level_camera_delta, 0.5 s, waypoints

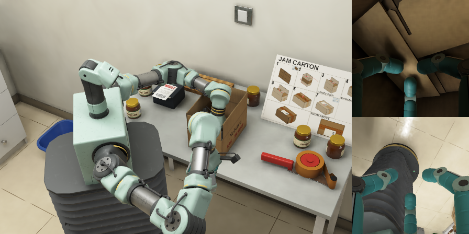R 21 1080 925, 0 100 0, -64 0 -77, 40, tips 0 -28 146, 24 14 147, -24 14 147. L 62 1365 1387, -17 96 -22, 50 27 82, 21, tips 0 18 132, 16 -10 133, -16 -9 133. Base. Camera 1380, -5 65 75, 100 7 0

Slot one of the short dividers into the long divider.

R500500500500500500500t500500500i500500500m500500500 L496501494500500500502t500502503i501501500m500500500 B500500500
